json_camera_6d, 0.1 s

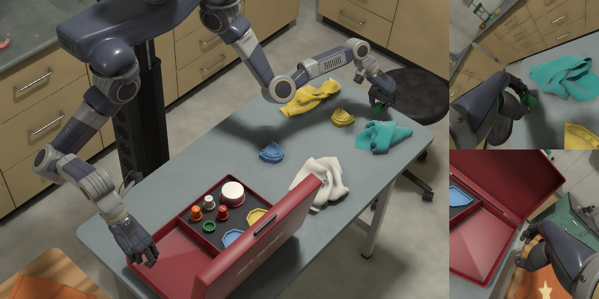R -213 273 1613, 0 67 74, 74 49 -45, 38, tips 15 20 124, 24 74 125, 6 73 125, -10 40 66, -22 39 60. L 535 -153 2149, 0 67 74, -96 -22 19, 18, tips 14 -28 124, 24 -62 126, 6 -61 125, -10 -41 57, -22 -41 52. Base. Camera 2353, 0 -67 -74
{"right": {"position": [-0.213, 0.273, 1.613], "rotation": [0.668, -0.554, 0.496, 0.744, 0.495, -0.449], "gripper": 0.038, "thumb": [0.015, 0.020, 0.124], "index": [0.024, 0.074, 0.125], "middle": [0.006, 0.073, 0.125], "ring": [-0.010, 0.040, 0.066], "little": [-0.022, 0.039, 0.060]}, "left": {"position": [0.535, -0.153, 2.149], "rotation": [-0.292, 0.706, -0.645, -0.956, -0.218, 0.195], "gripper": 0.018, "thumb": [0.014, -0.028, 0.124], "index": [0.024, -0.062, 0.126], "middle": [0.006, -0.061, 0.125], "ring": [-0.010, -0.041, 0.057], "little": [-0.022, -0.041, 0.052]}, "base": [0.000, 0.000, 0.000]}

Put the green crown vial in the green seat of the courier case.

{"right": {"position": [-0.213, 0.273, 1.613], "rotation": [0.668, -0.554, 0.496, 0.744, 0.494, -0.450], "gripper": 0.038, "thumb": [0.015, 0.020, 0.124], "index": [0.024, 0.074, 0.125], "middle": [0.006, 0.073, 0.125], "ring": [-0.010, 0.040, 0.066], "little": [-0.022, 0.039, 0.060]}, "left": {"position": [0.532, -0.174, 2.129], "rotation": [-0.293, 0.706, -0.645, -0.956, -0.220, 0.193], "gripper": 0.003, "thumb": [0.016, -0.040, 0.121], "index": [0.022, -0.054, 0.124], "middle": [0.006, -0.058, 0.124], "ring": [-0.010, -0.042, 0.056], "little": [-0.021, -0.041, 0.051]}, "base": [0.000, 0.000, 0.000]}
